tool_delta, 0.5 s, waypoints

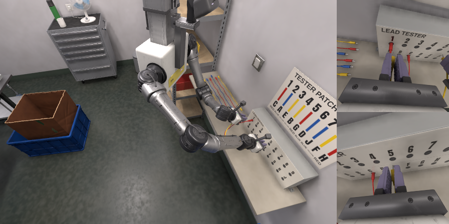R 528 857 449, 87 47 17, 20 0 -98, 11. L 459 828 620, 87 47 14, 16 0 -99, 11. Base. Camera 1004, -2 77 64, 100 3 0

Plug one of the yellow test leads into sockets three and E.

R438501546501500499489 L505521508505500498489 B500500500
